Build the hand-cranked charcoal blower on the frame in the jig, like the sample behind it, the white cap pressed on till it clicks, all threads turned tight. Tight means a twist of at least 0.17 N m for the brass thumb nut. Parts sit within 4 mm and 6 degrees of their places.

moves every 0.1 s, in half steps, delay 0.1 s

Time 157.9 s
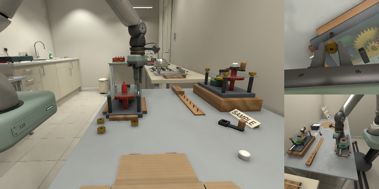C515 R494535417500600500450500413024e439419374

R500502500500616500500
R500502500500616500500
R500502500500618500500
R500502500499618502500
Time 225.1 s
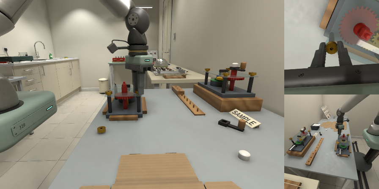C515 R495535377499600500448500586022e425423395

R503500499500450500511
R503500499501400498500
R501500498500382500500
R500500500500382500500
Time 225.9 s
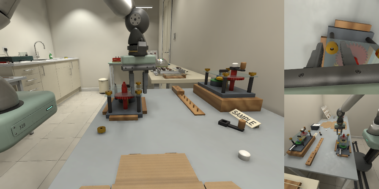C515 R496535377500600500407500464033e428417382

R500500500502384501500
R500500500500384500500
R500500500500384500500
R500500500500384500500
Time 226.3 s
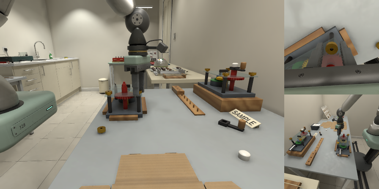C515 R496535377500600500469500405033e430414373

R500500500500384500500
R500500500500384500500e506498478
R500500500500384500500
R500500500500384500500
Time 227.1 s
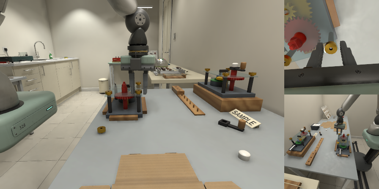C515 R496535377500600500600500491033e434413361

R501500498500382500500
R500500500500384500500
R500500500500384500500e506500481
R500500500500400500483
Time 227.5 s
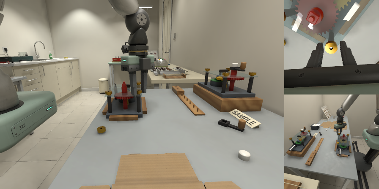C515 R496535377500600500569500572033e436413354

R499500502500482500500
R500500500500572500500
R500500500500610500500
R500500500500618500491
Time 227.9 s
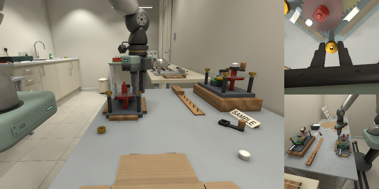C515 R496535376500600500574500567024e436413354

R502500501500618500500
R502500501500616500500
R502500501500616500500
R502500501500616500500
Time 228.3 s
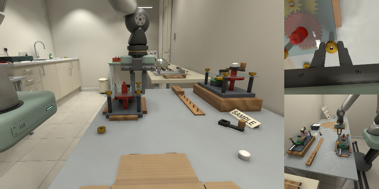C515 R495535376500600500599500484024e434413359

R503500502500618500500e492504535
R503500502500618500500
R503500502500616500500
R504500500498616499500
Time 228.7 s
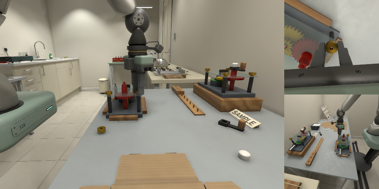C515 R495535376499600500549500413024e432413366

R504500500498618499500
R504500500498618499500
R504502500498616499500
R505502498498616499500e492510539
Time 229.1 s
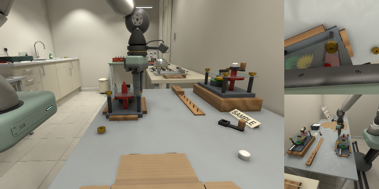C515 R495535377499600500463500407024e431414372

R504502497498618499500
R504502497498618499500
R504502497498616499500
R504502497498616499500
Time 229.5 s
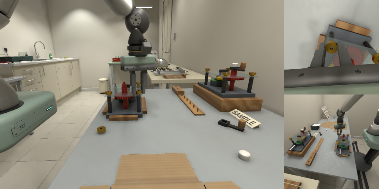C515 R495536377499600500404500471024e429416380

R502502497498618499500e491520550
R502502497498618499500
R502502497498616499500
R501502498498608499500
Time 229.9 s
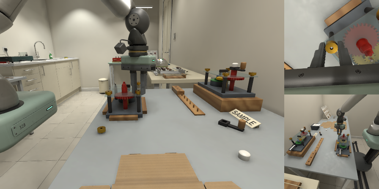C515 R496536377500600501418500557024e427420389

R501502498498568499500
hold
hold
R501500498500500500500
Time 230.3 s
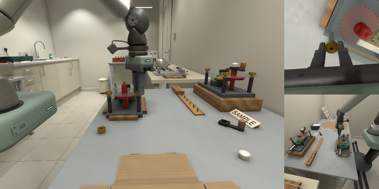C515 R496536377500600500448500585024e425423395

hold
R501500498500492500510
R501502498500450500500
R500502500500406500500
R498500499500388500500
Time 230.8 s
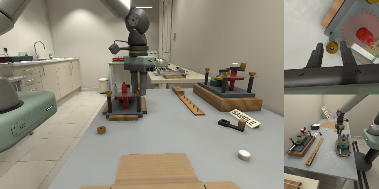C515 R496536377500600500427500569034e426422393

R500498500500384500500
R500498500500382500500
R500500500500384500500e508488465
R500500500500384500500
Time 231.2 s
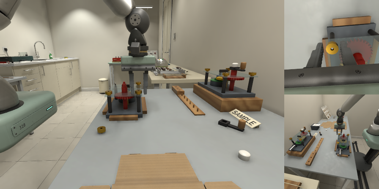C515 R496536376500600500401500486034e428417383

R500500500500384500500
R500500500500384500500
R500500500500384500500
R500500500500382500500
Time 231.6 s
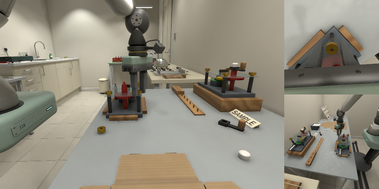C515 R496536377500600500449500414034e430415375

R500500500499384502500
R500500500499384502500
R500500500500384500500
R500500500502384501500e506496476
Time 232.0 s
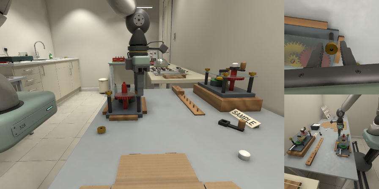C515 R496536377500600500536500407034e432414368

R500500500502384501500
R500500500500384500500
R498500499500384500500
R499500502500382500500
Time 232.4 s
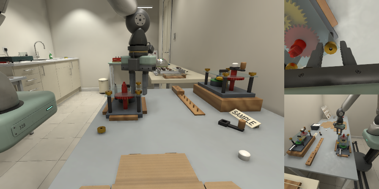C515 R496536376500600500595500469034e434413362

R500500500500382500500
R500500500500384500500
R500500500500384500500
R500500500500384500500e506500478
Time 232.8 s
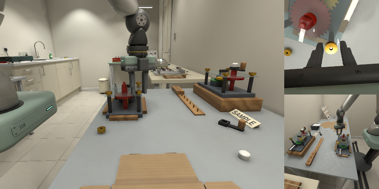C515 R496536377500600500583500555034e435413356

R500500500502400501483
R500500500502482501500
R500500500500572500500
R500500500498612499500
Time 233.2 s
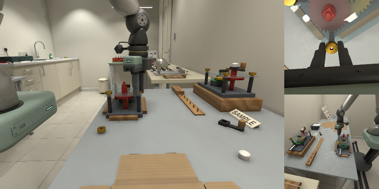C515 R496536377499600500557500582024e437413352

R502500501500618500492
R502500501500618500500
R502500501498616499500
R502500501498616499500e490500534
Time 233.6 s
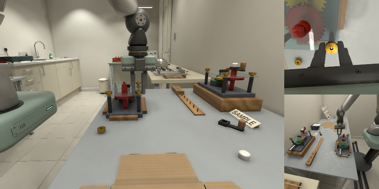C515 R496536376500600500600500506024e435413358

R502500501500616500500
R502500501500616500500
R503500499500618500500
R503500499500618500500
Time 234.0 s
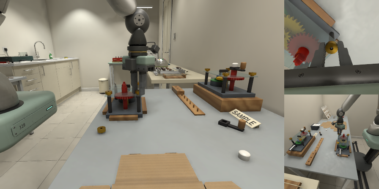C515 R495536377499600500567500426023e433413364

R503500499498616499500
R503500499498616499500e490506538
R503500499498616499500
R503500499498618499500
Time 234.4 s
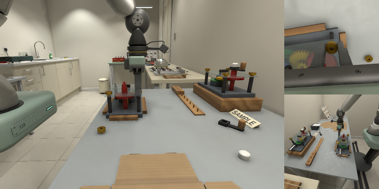C515 R495536377499600500484500401023e431414371

R503500499498618499500
R503500499498616499500
R500500500500616500500
R502502501500616500504e490514543
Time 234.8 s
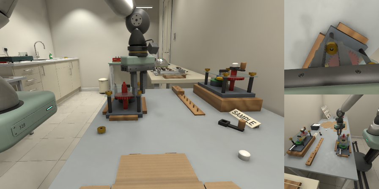C515 R496536376499600500413499451022e430416378

R502502501498616499500
R502502501498618499500
R502502501498618499500
R502502501498618499500
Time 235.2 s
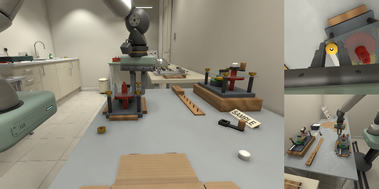C515 R495536376499600500407499537022e427419387

R503502499501610498500
R503502499501570498490
R501500498500524500490
R501500498500504500490
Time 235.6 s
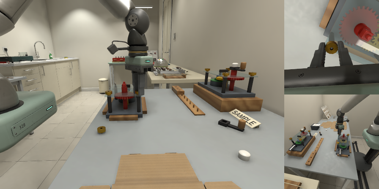C515 R496536377500600500447500585024e426423395

hold
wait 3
R501502498498450499510
R501502498498400499500e507482467
R499500497499382502500
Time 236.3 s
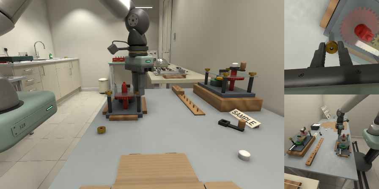C515 R496536377500600500436500577029e426422393

R498500499499382502500
R500500500500384500500
R500500500502384501500
R500500500502384501500
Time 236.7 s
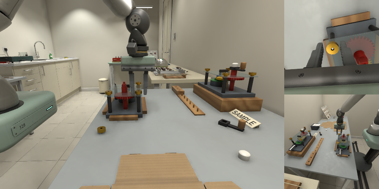C515 R496536377500600499400500498033e428418384

R500500500500384500500
R500500500500382500500
R500500500500382500500e508494470
R500500500500384500500
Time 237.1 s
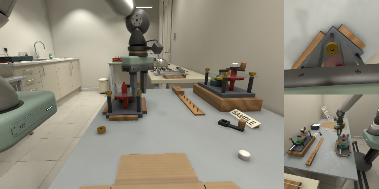C515 R496536377500600500440500420033e430415375

R499500502500384500500
R500500500502384501500
R498500499502384501500
R500500500500384500500
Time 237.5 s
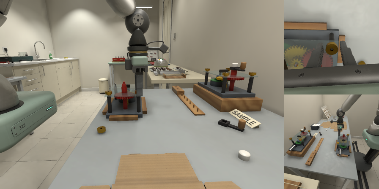C515 R496536377500600500525500403033e432414368

R500500500500398500481
R500500500500466500500
R500500500500540500500
R502500501500574500500e494502527
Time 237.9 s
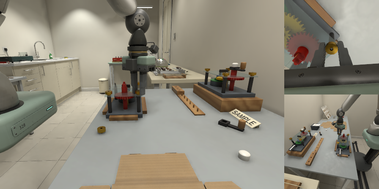C515 R496536377500600500577500436024e433413363

R503500499500580500500
R501500498500580500500
R498500499500578500500
R500500500500576500500
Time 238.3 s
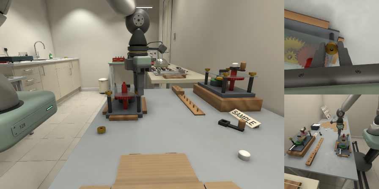C515 R496536377500600500530500405023e432414368

R500502500500580500500
R500502500500580500500
R500500500500580500500
R500500500499578502500
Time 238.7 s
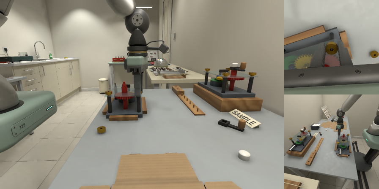C515 R496536376500600500472500404024e431414372

R500500500500576500500
R500500500500578500500
R499500502500580500500e491510532
R502500501500580500500
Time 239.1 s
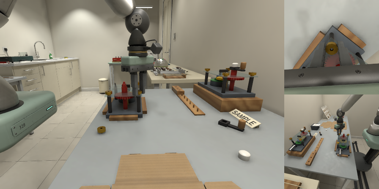C515 R496536376500600500424500436024e430415377

R502500501500578500500
R502502501500578500500
R501502503498576499500
R502502501498578499500
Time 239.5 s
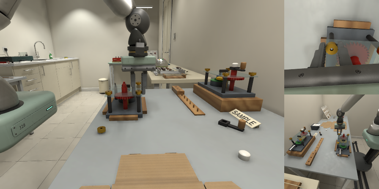C515 R496536376499600500401499490024e428418383

R502500501500580500500
R503500499500580500500
R503500499500572500500
R503502499499544497500
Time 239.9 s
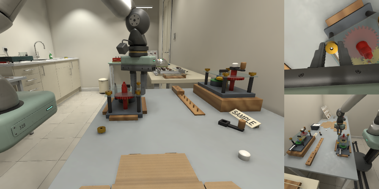C515 R496536377499600500412499548023e427420389

R501502498
R501502498500504500500
hold
hold
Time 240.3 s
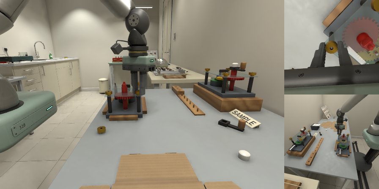C515 R496536377500600500423500564023e426421391

R501500498500500500510
hold
hold
hold
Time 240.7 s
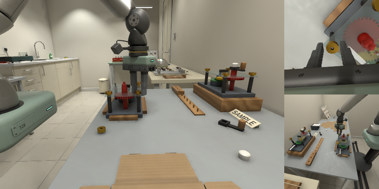C515 R496536376500600500423500564033e426421391

R500498500
R500484500
R497466498500496500507
R488456489500476500500
R478456478500450500500
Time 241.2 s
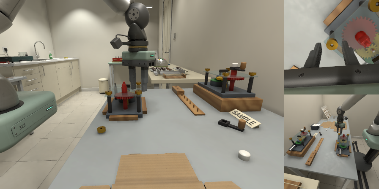C515 R495531376500600500421500561040e424419390

R467474465500424500500
R460498457500406500500
R457520453500400500500e493476448
R456532455499398502500e499484456
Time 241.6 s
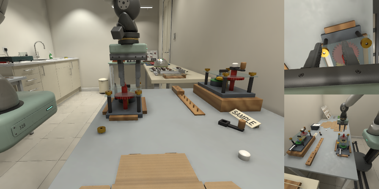C515 R488527368500600500400500504040e419411377

R455538457499398502500e506490457
R456542455500398500500
R455544454500398500500
R456544455500400500500
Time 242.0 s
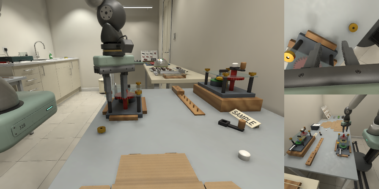C515 R478536358500600500426500433040e420408367

R460546457500406500500
R464546462500414500500
R473540474499440502500
R485530485499466502500
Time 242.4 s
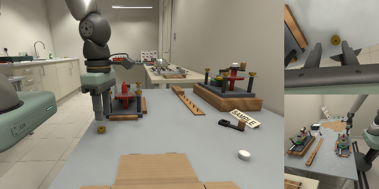C515 R469546349500600500485500401040e425409359

R494516494500484500500
hold
hold
hold
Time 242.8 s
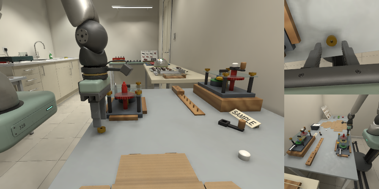C515 R468549348500600500495500400040e428410358

R500514500500522500500
R503528499500540500500
R503534499500530500500
R500530500500514500460
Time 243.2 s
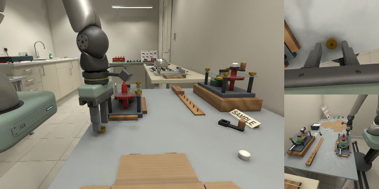C515 R468553348500600500477500403040e432412359

R498518499500506500500
R500506500
hold
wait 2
R500486500
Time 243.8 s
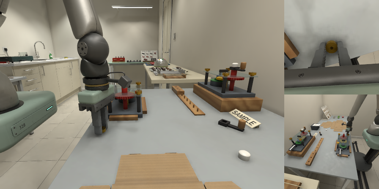C515 R468556348500600500473500404022e436414359

R501464503500494500500
R498438515500476500500
R500422530500456500500
R499414543500434500500
